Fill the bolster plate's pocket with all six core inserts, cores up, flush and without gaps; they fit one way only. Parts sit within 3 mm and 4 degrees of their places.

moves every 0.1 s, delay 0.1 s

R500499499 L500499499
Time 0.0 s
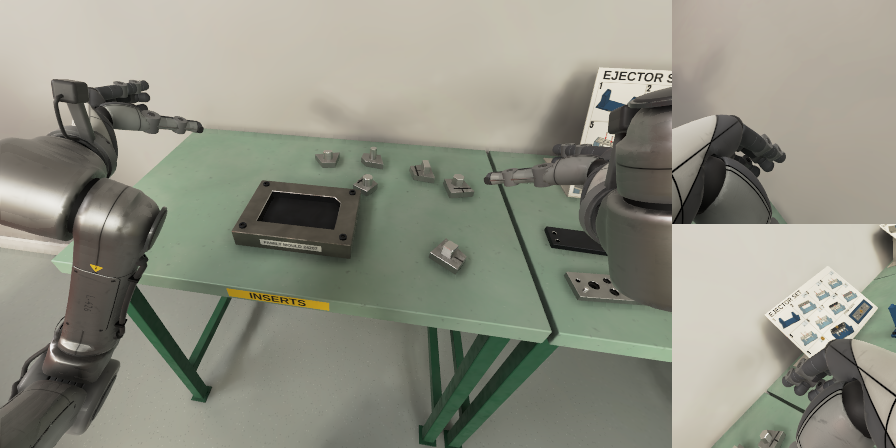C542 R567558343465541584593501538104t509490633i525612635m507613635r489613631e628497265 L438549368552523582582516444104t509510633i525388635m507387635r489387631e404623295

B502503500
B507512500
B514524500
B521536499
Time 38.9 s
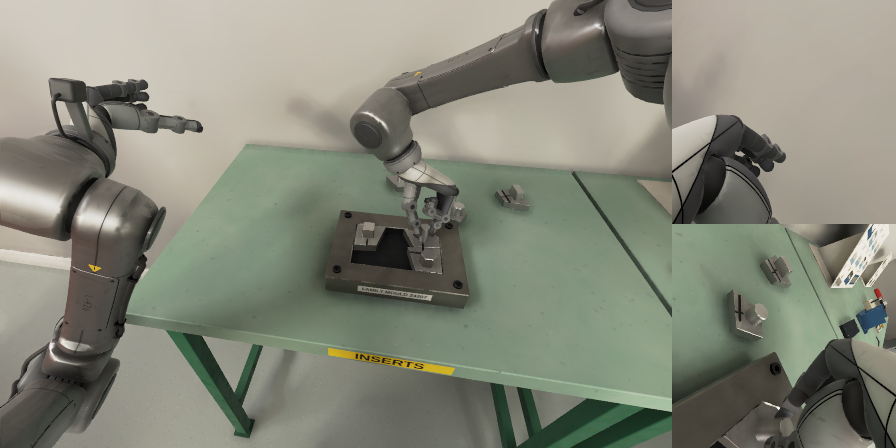C543 R545607362501594466598506518004t516537633i517565635m507548567r488547560e575514325 L438548367552523582582516444104t509510633i525388635m507387635r489387631e404622295

R501500499t500506498i501494498
Rt500499500i499500500
R500500500i497501500
R501494500i499501500
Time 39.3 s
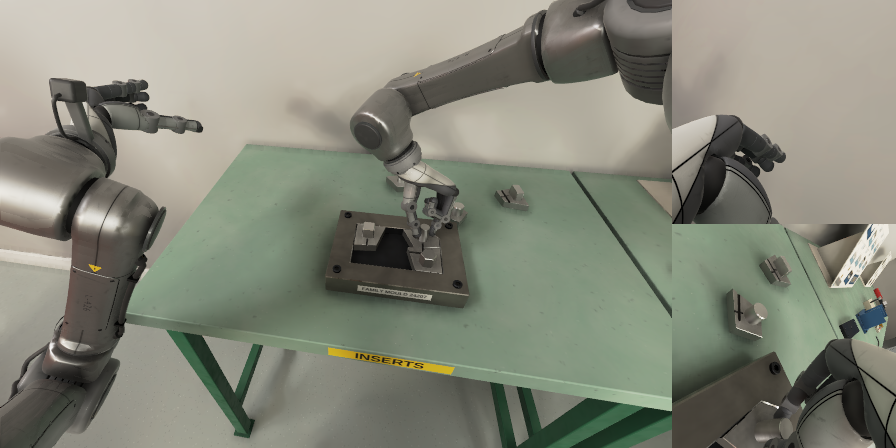C542 R545607363501594466598506518007t516534634i518566636m507548567r488547560e575514325 L438548368552523582582516444104t509510633i525388635m507387635r489387631e404622295

R501479499t500500499
R505465501503497500500t500498499i499503499
R513462507510491500500t499493500i499507500m500499505r500498504
R522471514516485500500t498490501i499510500m500499504r500499505
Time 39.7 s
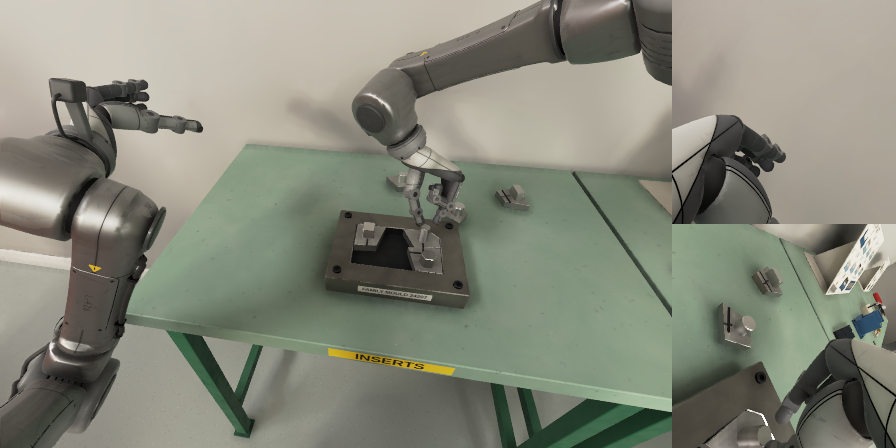C543 R547596364502596472597504524012t515531633i517570635m507548569r488547561e578506321 L438548367552523582582516444104t509510633i525388635m507387635r489387631e404622295

R530491519520480501500t499491501i500508500m499499509r500499506e527479481
R534507522523478503500r501499506e533487482
R535515523524477505500i500502500m500500507
R535516523523477507500m500500502r500498504
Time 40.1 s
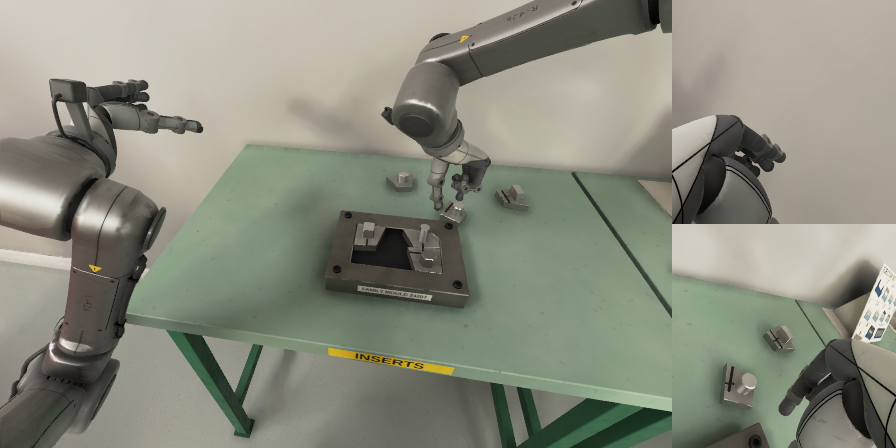C543 R560597375503600503586496552023t514523634i517578635m507547578r489545569e592500313 L438549368552523582581516444104t509510633i525388635m507387635r489387631e404623295

R533517521521478508500m500500502
R529517519519481508500r500499502
R521517515514486507500
R514515511509491505500
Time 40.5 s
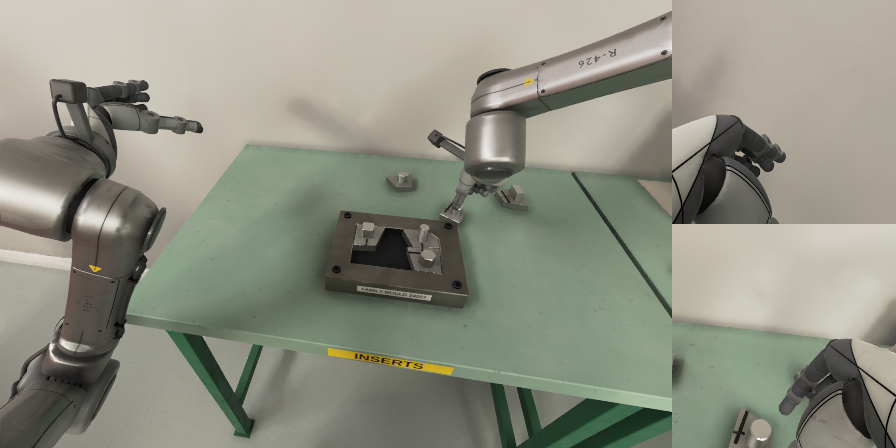C542 R570603383490596526571489570024t514523634i517579635m507547579r489543571e605503307 L438549368552523582581516444104t509510633i525388635m507387635r489387631e404623295

R507508505505495503500
R502502501
hold
hold
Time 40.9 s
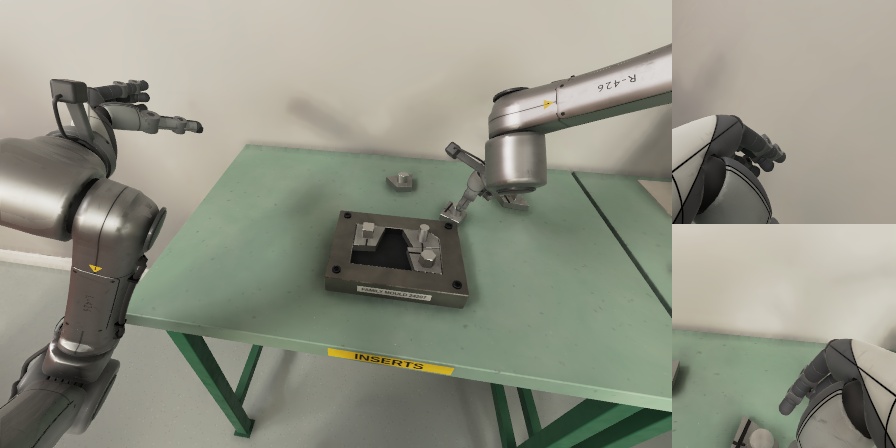C543 R572606386484594530566488574024t514523634i517579635m507547580r489543571e611507305 L438549368552523582581516444104t509510633i525388635m507387635r489387631e404623295

R498511503t501503500i500498500
R496521506t501505500i500495500
R496522507t501505500
R497515505t501504500i500495500
